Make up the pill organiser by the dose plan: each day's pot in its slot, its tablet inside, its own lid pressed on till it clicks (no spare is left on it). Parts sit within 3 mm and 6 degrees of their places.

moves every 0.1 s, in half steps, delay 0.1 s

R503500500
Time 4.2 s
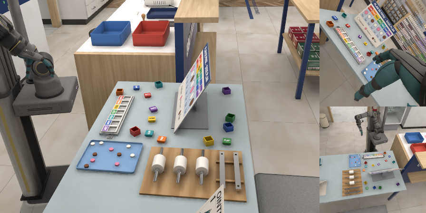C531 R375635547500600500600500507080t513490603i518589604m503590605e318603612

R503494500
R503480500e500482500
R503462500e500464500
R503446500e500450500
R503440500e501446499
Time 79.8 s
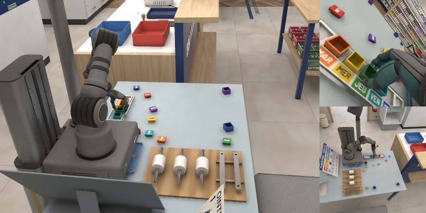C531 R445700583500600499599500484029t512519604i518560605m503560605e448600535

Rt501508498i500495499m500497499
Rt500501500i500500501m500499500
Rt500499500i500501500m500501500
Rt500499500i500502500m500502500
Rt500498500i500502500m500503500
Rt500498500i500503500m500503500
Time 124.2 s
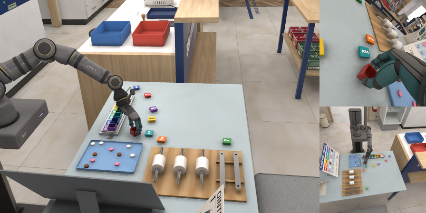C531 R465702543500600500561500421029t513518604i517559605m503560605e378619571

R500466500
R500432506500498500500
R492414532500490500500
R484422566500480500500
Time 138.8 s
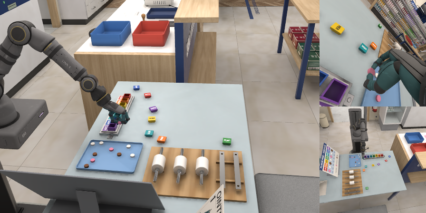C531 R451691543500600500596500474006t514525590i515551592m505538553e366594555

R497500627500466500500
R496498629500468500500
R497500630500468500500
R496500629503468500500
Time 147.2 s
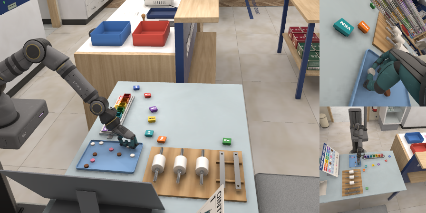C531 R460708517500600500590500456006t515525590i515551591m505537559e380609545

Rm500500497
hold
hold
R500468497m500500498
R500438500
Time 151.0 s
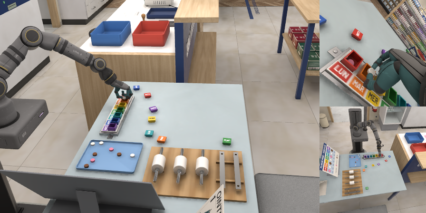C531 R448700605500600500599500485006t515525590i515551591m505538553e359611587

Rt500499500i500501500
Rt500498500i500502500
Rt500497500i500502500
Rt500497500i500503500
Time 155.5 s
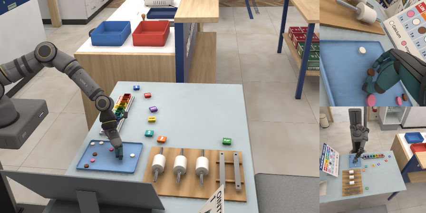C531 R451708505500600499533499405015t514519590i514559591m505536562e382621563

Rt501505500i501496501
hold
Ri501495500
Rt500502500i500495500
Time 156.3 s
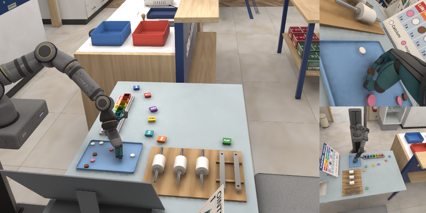C531 R451708505500600499532499405008t514524591i515552592m505537562e382621563

Rt500505497i501495497
hold
Rt501506498i501494497m500500497
hold
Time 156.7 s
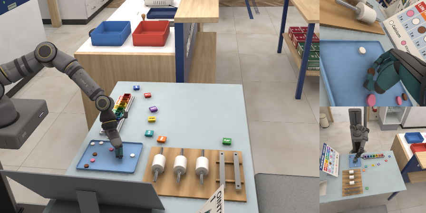C531 R451708505500600499532499405006t514525590i515551591m505537560e382621563

Rm500500497
Rm500500497
hold
R500496500
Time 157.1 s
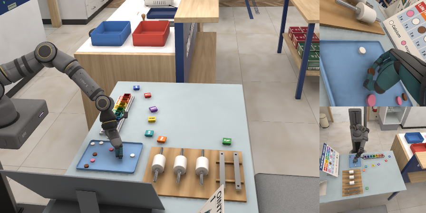C531 R451708505500600499532499405006t515525590i515551591m506537556e382621563

R500468500m500500498
R499438501500498500500
R498414515500494500500
R497410538500488500500
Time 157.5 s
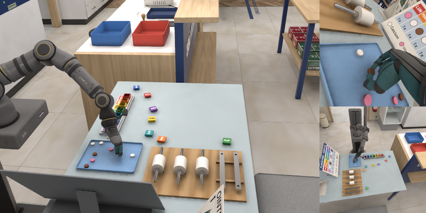C531 R451701505500600499533499406006t515525590i515551591m506537554e380615564

R496436572500476500500t500505498m500501499
R494466600500464500500
R494490620501456501500
R493498626501454501500
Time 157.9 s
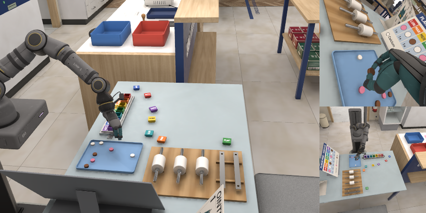C531 R451691519501600499548499412006t515525590i515551591m506538553e371606570

R492500627501454501500
R492500627500454500500
R490500626500454500500
R490500626501454501500
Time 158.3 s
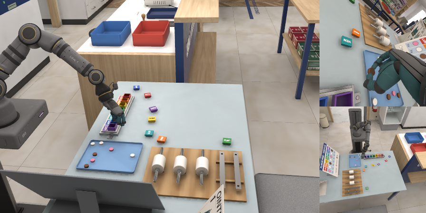C531 R450691542500600499570499429006t515525590i515551591m506538553e364602575

R492500627503454500500
R493500626503454500500
R492500627501454501500
R492500624501454501500
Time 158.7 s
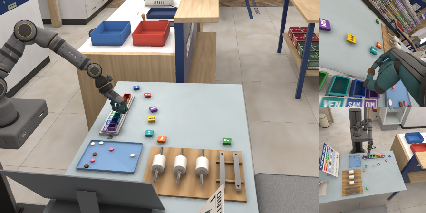C531 R448691565500600500588500452006t515525590i515551591m506538553e359600578

R492500619500450500500
R494504612501448499500
R495520595501460499500
R496534572
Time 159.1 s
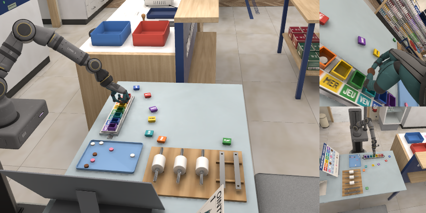C531 R447692586500600500598500480006t515525590i515551591m506538553e358600579

R497532544
hold
R500504503501500501500
hold
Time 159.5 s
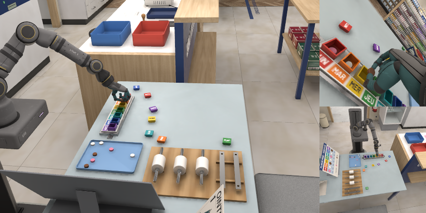C531 R447697594500600500599500486006t515525590i515551591m506538553e358604582

hold
R500508497
R499516496
R500520497
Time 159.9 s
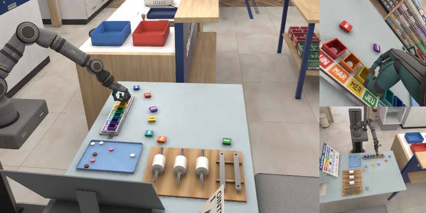C531 R447697594500600500599500486006t515525590i515551591m506538553e359604582

R500518497t500504499i501495498
Rt500501500i500498500
Rt500499500i500501500
Rt500498500
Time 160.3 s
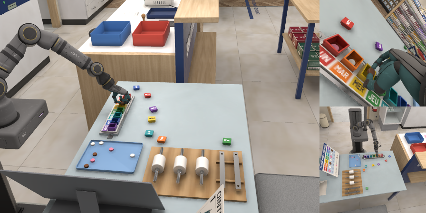C531 R447700593500600500599500486007t515525590i515552592m506538553e359605582

Rt500498500i500502499
Rt500497500i500502499
Rt500497500i500503500
Rt500499500i500503500m500499502
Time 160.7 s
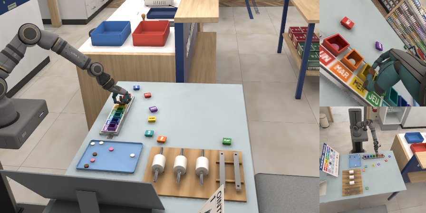C531 R447700593500600500599500486011t515522590i515554591m506538553e359605582

Rm500499506
Ri499502500m500498506
Rm500499506
Rm500500504
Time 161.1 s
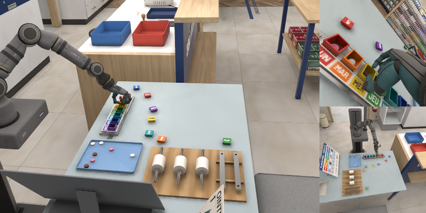C531 R447700593500600500599500486012t514522590i515557591m506536558e359605582

Rm500501503
hold
R500494497t499497500i499503500
R503466494t499495500i499505500
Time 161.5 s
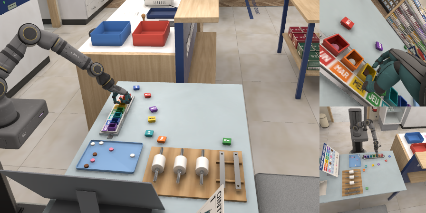C531 R447700593500600500599500486013t514521590i514558591m506537562e359605582

R509438486500502500500m500500501
R533432459500514500500
R557450429500528500500
R576474406500538500500
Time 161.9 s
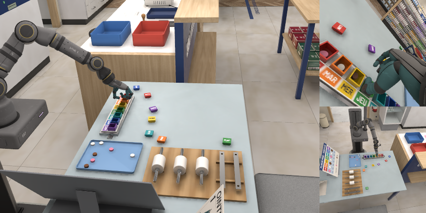C531 R451690588500600500598500478020t514517590i514562591m506537563e360602578

R582490394500540500500
R584498390499542499500
R581500387499542499500
R574500386499544499500
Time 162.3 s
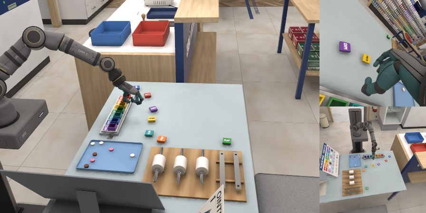C531 R466689569500600500589500454020t514517590i514562591m506537563e370609574

R566498380501546499500
R549500373501550499500
R535500367499554499500
R514500365499558499500
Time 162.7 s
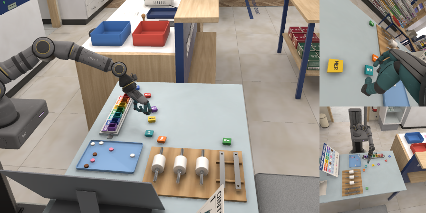C531 R476689547500600500571500430020t514517590i514562591m506537563e380619567

R497498364499562499500
R477498366500562500500
R464500370500562500500
R456500375500564500500
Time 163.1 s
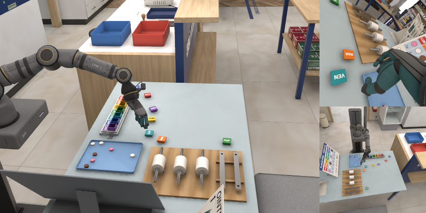C531 R473689523500600500540500408020t514517590i514562591m506537563e385624559

R455504383499566499500
R463518401499550501500
R471534424499532501500
R482530454
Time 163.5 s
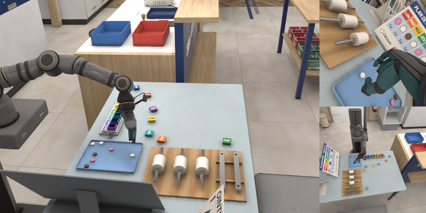C531 R466692505500600500509500400020t514517590i514562591m506537563e387627552

R491516478
hold
hold
hold
R499520499
